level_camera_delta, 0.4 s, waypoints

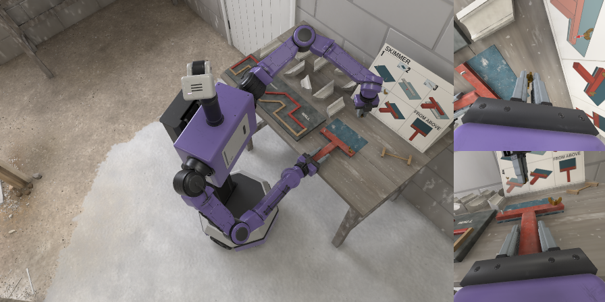R 242 1399 731, 77 17 62, 63 0 -78, 37. L 432 1339 893, 1 100 0, 100 -1 1, 14. Base. Camera 2266, -13 87 48, 99 14 0

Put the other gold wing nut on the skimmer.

R500500500500500500463 L361490461500451501488 B500500500
